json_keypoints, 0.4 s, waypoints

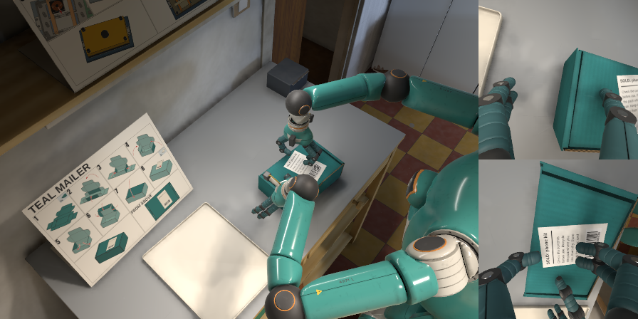R 513 41 936, -10 -2 -100, -98 -15 10, 48, tips 0 -33 131, 12 32 131, -12 32 131. L 499 188 911, 50 -17 -85, 1 -98 20, 126, tips 0 74 145, 12 -73 147, -12 -73 147. Base. Camera 120 775 2008, 40 -46 -80, -76 -64 -1
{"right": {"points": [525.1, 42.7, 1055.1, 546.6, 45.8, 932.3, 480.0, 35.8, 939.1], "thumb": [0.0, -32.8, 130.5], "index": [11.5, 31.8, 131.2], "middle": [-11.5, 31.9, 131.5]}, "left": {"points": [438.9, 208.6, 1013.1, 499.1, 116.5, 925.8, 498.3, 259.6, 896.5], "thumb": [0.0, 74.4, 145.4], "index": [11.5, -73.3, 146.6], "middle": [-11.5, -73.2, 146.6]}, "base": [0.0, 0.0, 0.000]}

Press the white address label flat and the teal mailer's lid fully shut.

{"right": {"points": [524.1, 42.4, 1057.2, 552.3, 46.6, 933.7, 471.8, 34.4, 941.9], "thumb": [0.0, -40.5, 139.1], "index": [11.5, 39.4, 140.1], "middle": [-11.5, 38.6, 140.2]}, "left": {"points": [439.3, 205.8, 1006.8, 498.4, 122.0, 914.6, 497.3, 255.9, 892.2], "thumb": [0.0, 66.6, 148.3], "index": [11.5, -73.3, 146.2], "middle": [-11.5, -73.2, 146.7]}}
